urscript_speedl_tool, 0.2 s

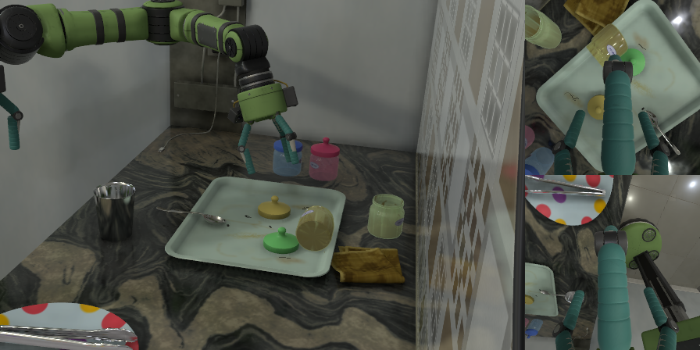R -384 352 873, 0 100 0, -84 0 -55, 102. L 52 463 1172, 30 91 -30, -43 -15 -89, 91. Camera 594, 2 38 92, 100 -5 0

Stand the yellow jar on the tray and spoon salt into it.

speedl(in_tool([0.000, 0.000, 0.000, 0.00, 0.00, 0.00]), a=5) # right
rq_move(0) # right
speedl(in_tool([0.123, -0.084, 0.193, -0.03, 0.31, -0.39]), a=5) # left
rq_move(28) # left
